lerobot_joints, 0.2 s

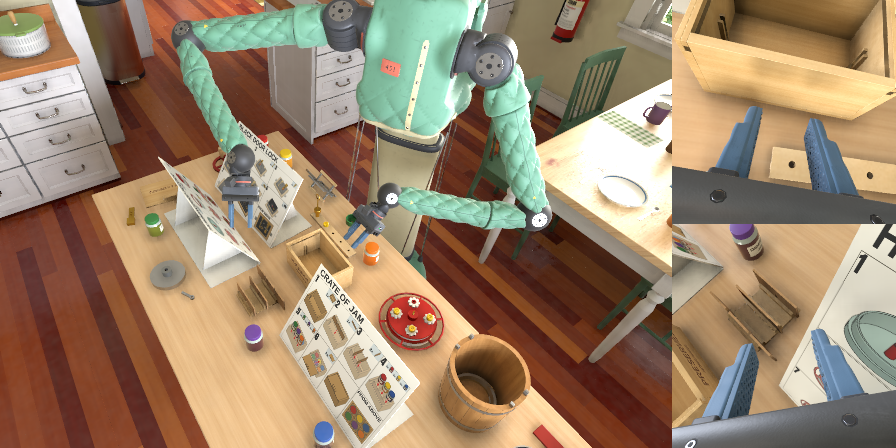R joints 61 73 -93 125 29 -37 -127, 653 -327 998, 61 29 -74, 42 -91 0, 46. L joints 9 36 -64 129 -6 -63 -138, 463 -14 881, 59 -39 -71, -55 -84 0, 37. Torso joints 888. Base. Camera 1440 302 2053, -64 -25 -73, -41 91 5
{"right_j1.pos": 60.6, "right_j2.pos": 73.5, "right_j3.pos": -93.0, "right_j4.pos": 124.7, "right_j5.pos": 29.0, "right_j6.pos": -37.1, "right_j7.pos": -126.7, "right_grip.pos": 41, "left_j1.pos": 8.7, "left_j2.pos": 36.1, "left_j3.pos": -63.6, "left_j4.pos": 129.0, "left_j5.pos": -5.7, "left_j6.pos": -63.1, "left_j7.pos": -137.8, "left_grip.pos": 34, "t1.pos": 888.3, "forward.pos": 0.0, "left.pos": 0.0, "turn_left.pos": 0.0}

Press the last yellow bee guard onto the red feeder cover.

{"right_j1.pos": 60.6, "right_j2.pos": 73.5, "right_j3.pos": -93.1, "right_j4.pos": 124.7, "right_j5.pos": 28.9, "right_j6.pos": -37.0, "right_j7.pos": -126.6, "right_grip.pos": 41, "left_j1.pos": 10.7, "left_j2.pos": 34.0, "left_j3.pos": -68.1, "left_j4.pos": 127.9, "left_j5.pos": -2.9, "left_j6.pos": -60.6, "left_j7.pos": -144.0, "left_grip.pos": 34, "t1.pos": 889.0, "forward.pos": 0.1, "left.pos": 0.1, "turn_left.pos": 0.0}
